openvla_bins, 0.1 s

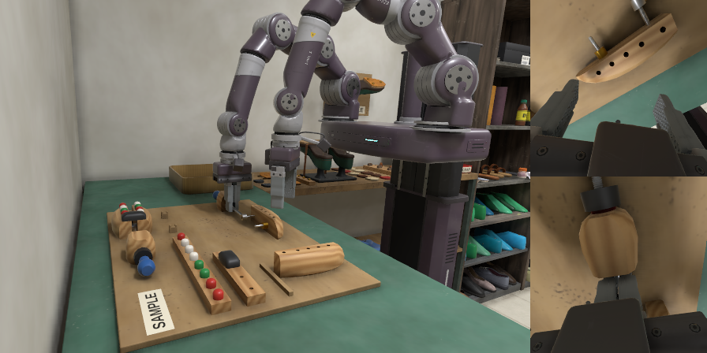R -91 82 938, -3 98 21, 90 -7 43, 7. L 44 51 815, -3 98 19, 32 -17 93, 94. Base. Camera 298, 3 -98 -19

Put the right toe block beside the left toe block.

131 128 129 128 128 128 1 128 128 128 128 128 128 255 128 128 128
